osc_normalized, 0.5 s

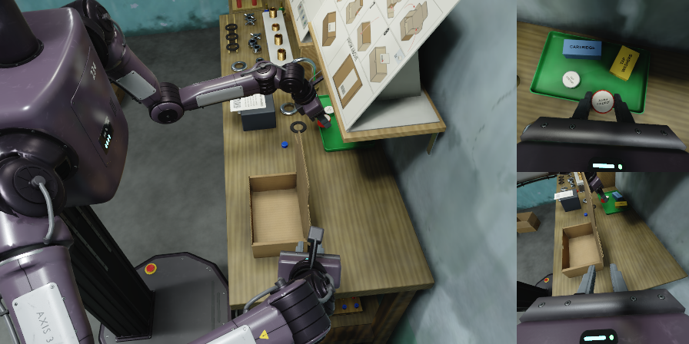R 498 -177 177, 16 76 -63, 98 -20 0, 27. L 632 330 54, 50 6 -87, 11 -99 0, 39. Base. Camera 416 -567 916, -1 64 -77, 99 -8 -8

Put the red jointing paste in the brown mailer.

[-0.004, 0.001, 0.003, 0.000, 0.000, 0.000, 0.51, -0.606, -0.281, 0.343, 0.005, -0.005, -0.056, 0.30, 0.000, 0.000, 0.000]
